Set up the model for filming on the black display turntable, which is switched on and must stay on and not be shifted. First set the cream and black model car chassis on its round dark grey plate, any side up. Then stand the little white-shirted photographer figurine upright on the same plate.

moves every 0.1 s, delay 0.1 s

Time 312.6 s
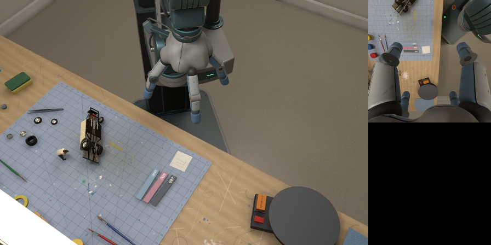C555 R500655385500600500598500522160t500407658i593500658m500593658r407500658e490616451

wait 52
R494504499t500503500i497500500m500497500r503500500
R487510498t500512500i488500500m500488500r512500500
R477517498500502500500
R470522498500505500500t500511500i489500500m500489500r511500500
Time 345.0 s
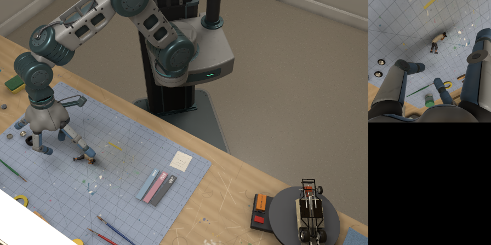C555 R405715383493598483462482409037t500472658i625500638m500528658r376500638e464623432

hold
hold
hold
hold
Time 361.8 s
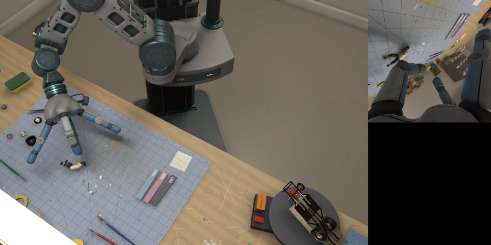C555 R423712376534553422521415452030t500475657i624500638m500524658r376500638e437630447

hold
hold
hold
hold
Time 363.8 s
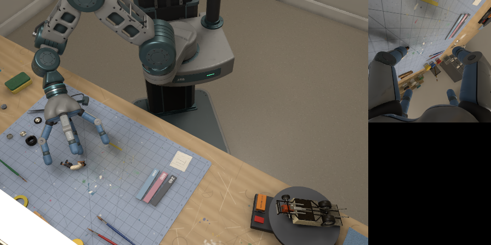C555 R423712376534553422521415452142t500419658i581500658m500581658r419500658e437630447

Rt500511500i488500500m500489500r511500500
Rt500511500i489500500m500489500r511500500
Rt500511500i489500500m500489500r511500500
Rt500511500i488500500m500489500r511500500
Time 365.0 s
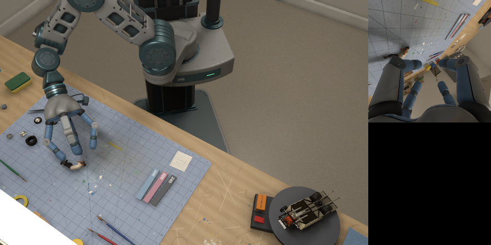C555 R423712376534553422521415452055t500465658i538500658m500539658r461500658e437630447

Ri494500500m500494500r506500500
Rt500503499i496500499m500497499r503500499
Rt500501500i497500500m500498500r502500500
hold
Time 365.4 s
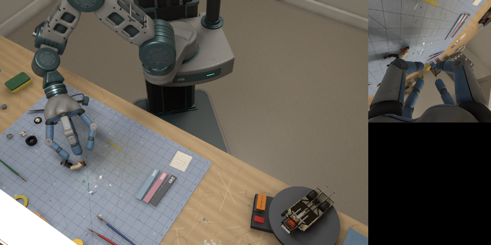C555 R423712376534553422521415452045t500469657i532500657m500533658r467500658e437630447

Rm500499500r501500500
hold
hold
hold
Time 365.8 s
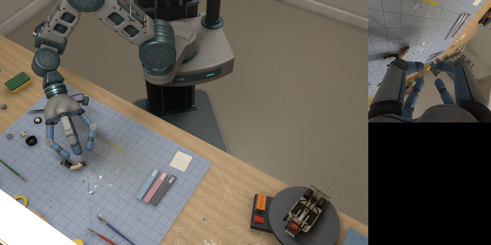C555 R423712376534553422521415452044t500469658i532500658m500532658r468500658e437630447

R499501500502508498500
R497502499504516496500
R499502499504521495500
R499502499504523495500
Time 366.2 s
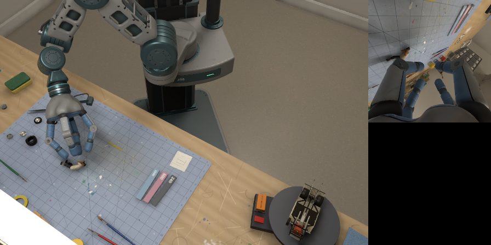C555 R422712375524554420510416446044t500469658i532500658m500532658r468500658e441629447

R499502500504523495500
R499501500503523494500
R499501499502523494500
R499501499502523494500e536493495
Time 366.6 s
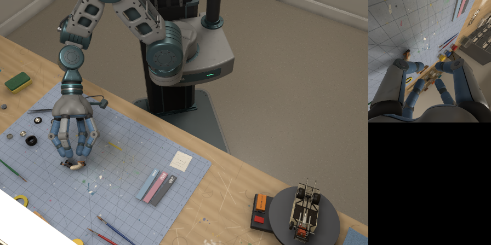C555 R421713375498557418481419444044t500469658i532500658m500532658r468500658e456623446

R500501499502523493500
R500501499501523493500e538499493
R498502499500523493500
R501502499500523494500
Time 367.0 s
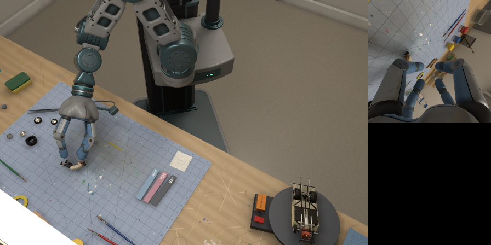C555 R420714375478560423455424454044t500469658i532500658m500532658r468500658e470621444

R498502499499524494500e534497494
R499501498499524494500
R500501498498523494500
R499502498498523494500
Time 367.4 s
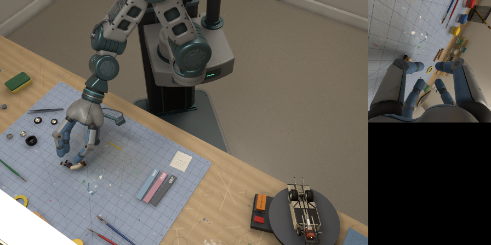C555 R419715375458561433435428475044t500469658i532500658m500532658r468500658e483620441

R499502498497523494500
R500501498496523495500
R499502498496524495500
R498502497496524495500
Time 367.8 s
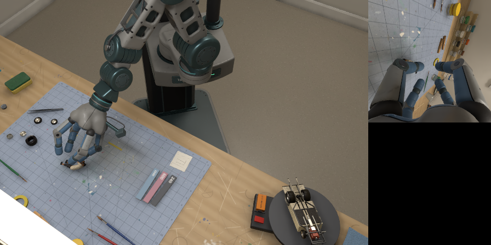C555 R417716375443562446425434503044t500469658i532500658m500532658r468500658e491620438

R499501497495523496500
R499501498495523496500
R499502498495524497500
R499503497494524498500
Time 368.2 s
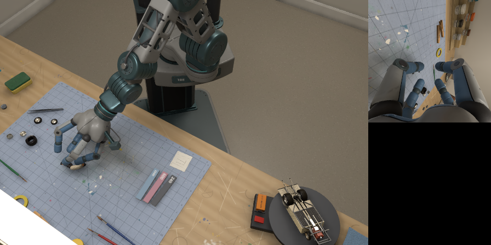C555 R417716374433562460426439529044t500469658i532500658m500532658r468500658e495622433

R498503497494522498500
R497503497495518499500
R497503499498511499500
R500502499500504500500
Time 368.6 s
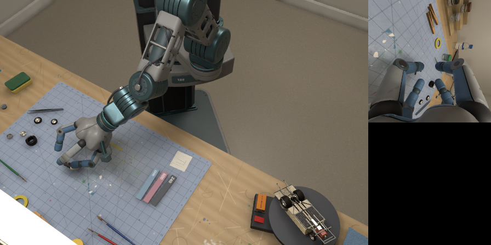C555 R415717373425562476437444555044t500469658i532500658m500532658r468500658e498627424

R500500500
hold
hold
R500505500
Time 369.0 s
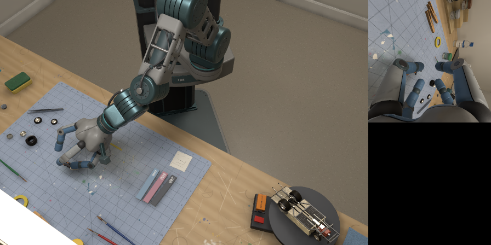C555 R415717373425561477438444555044t500469658i532500658m500532658r468500658e498627424

R500511500
R500517500
R500520500
R500520501
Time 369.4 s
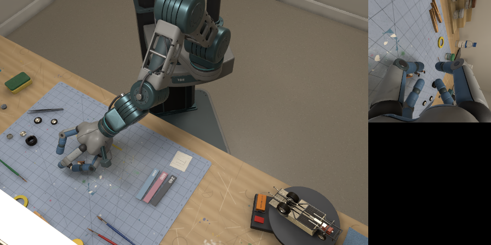C555 R415724373425562477438444555044t500469658i532500658m500532658r468500658e496630420

R500517500
R500513500
R500509500
hold
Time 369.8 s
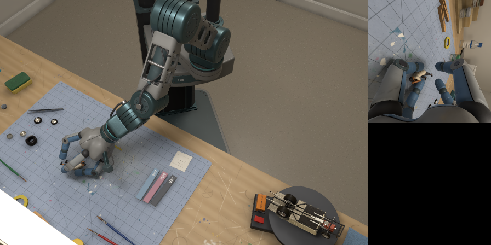C555 R415729373425562477438444555044t500469658i532500658m500532658r468500658e494632417

hold
hold
R500501500t500506500i494500500m500495500r505500500
R500502500t500513500i487500500m500488500r512500500
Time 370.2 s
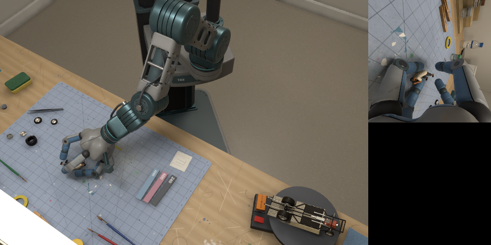C555 R415730374425562477438444555042t500470658i531500658m500531658r469500658e494633417

R500502500t500513500i487500500m500488500r512500500
R500502500t500506500i489500500m500488500r512500500
Rt500505500m500494500r506500500
Rt500503499i498500499m500498499r502500499
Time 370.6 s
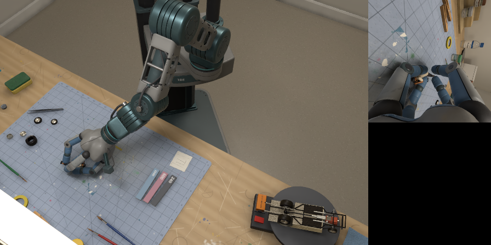C555 R415731374425561477438444555019t500480658i518500658m500518658r481500658e494634416

Rt500506497i496500497m500497497r503500497
Rm500498498r504500497
Rt500503498
hold
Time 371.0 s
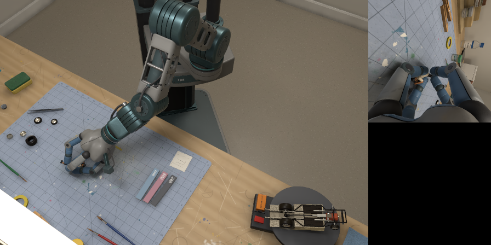C555 R415731374425561477438444555014t500483657i515500656m500516656r480500657e494634416

hold
R500493500
R500487500
R500483500
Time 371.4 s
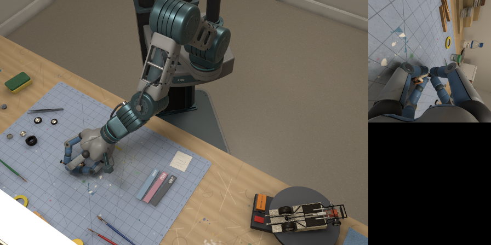C555 R415728373425561477438444555014t500483657i514500655m500516656r480500657e494632418

R500484500
R500484500
R500483500
R500483500
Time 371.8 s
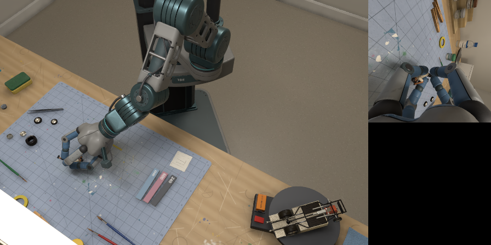C555 R415722374425562477438444555014t500483657i514500655m500516656r480500657e496629421

R500484500
R500484500
R500485500
R500490500
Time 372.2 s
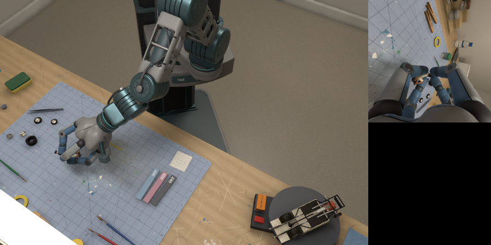C555 R415715374425561477438444555014t500483657i514500655m500516656r480500657e498626425

hold
hold
hold
hold
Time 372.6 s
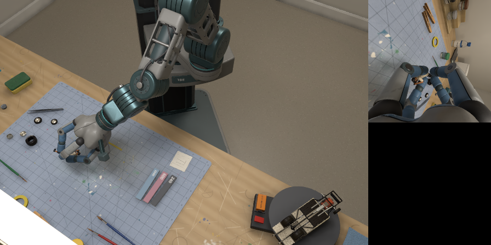C555 R415714374425562477438444555014t500483657i514500655m500516656r480500657e499625426

hold
hold
hold
hold
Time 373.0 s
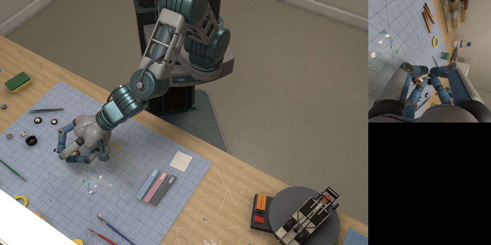C555 R415714374425561477438444555014t500483657i514500655m500516656r480500657e499625426

hold
hold
hold
hold
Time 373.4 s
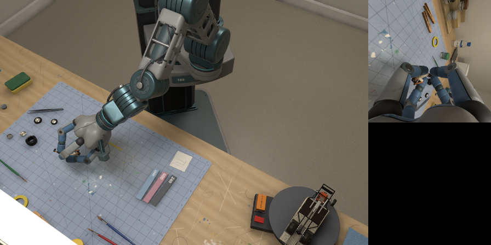C555 R415714374425561477438444555014t500483657i514500655m500516656r480500657e499625426

hold
Rr505501498
hold
hold
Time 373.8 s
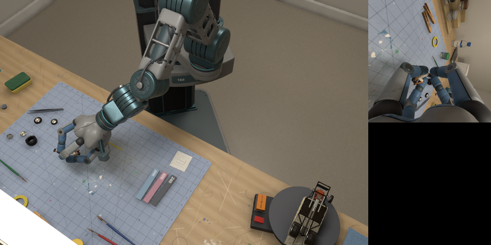C555 R415714374425561477438444555014t500483657i514500655m500516656r480500657e499625426

hold
hold
hold
Rr506501498
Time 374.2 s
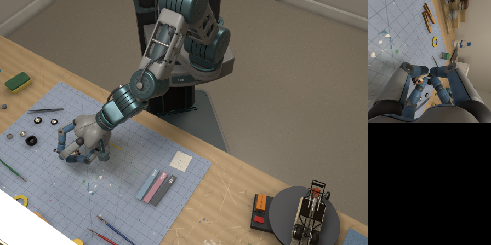C555 R415714374425561477438444555014t500483657i514500655m500516656r480500657e499625426

hold
hold
hold
hold
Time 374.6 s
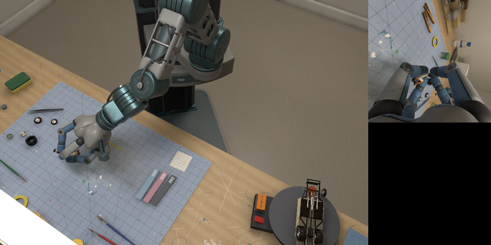C555 R415714374425561477438444555014t500483657i514500655m500516656r480500657e499625426

hold
hold
hold
hold
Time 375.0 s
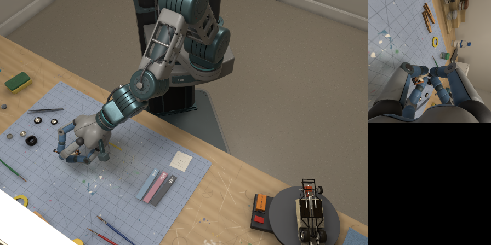C555 R415714374425561477438444555014t500483657i514500655m500516656r480500657e499625426

hold
hold
hold
hold
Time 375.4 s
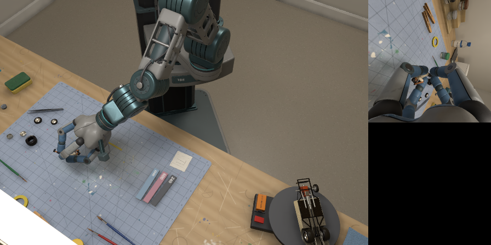C555 R415714374425561477438444555014t500483657i514500655m500516656r480500657e499625426

hold
hold
hold
hold
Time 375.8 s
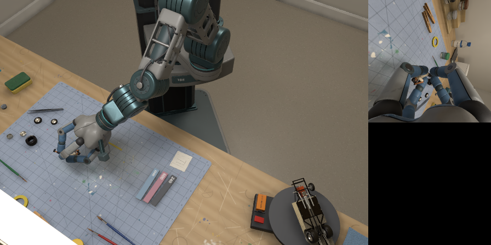C555 R415714374425561477438444555014t500483657i514500655m500516656r480500657e499625426

hold
hold
hold
hold
